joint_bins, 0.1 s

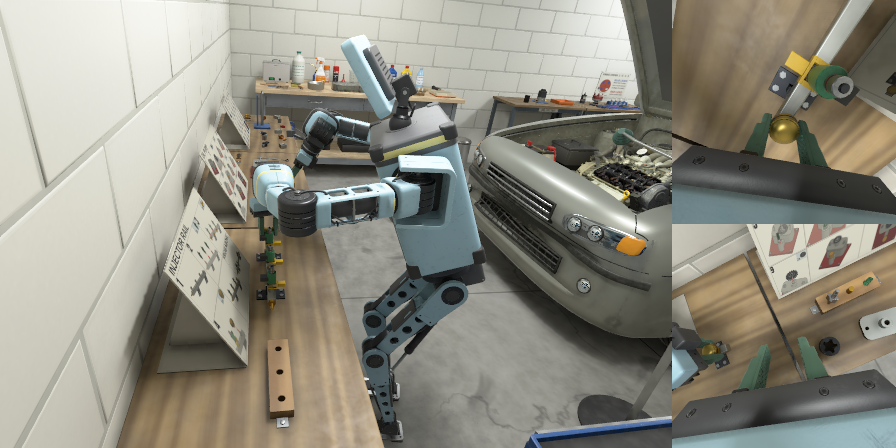R joints 116 25 -80 124 -112 101 93, 452 -62 196, 50 1 -87, 2 -100 0, 40. L joints 110 33 -90 103 -94 88 -169, 484 130 74, 0 0 -100, 85 52 0, 35. Torso joints 430. Base. Camera 224 1304 729, 3 -89 -45, -99 -8 8

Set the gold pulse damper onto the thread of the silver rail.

128 128 128 128 128 128 128 92 128 128 128 128 128 128 128 115 128 128 128 128
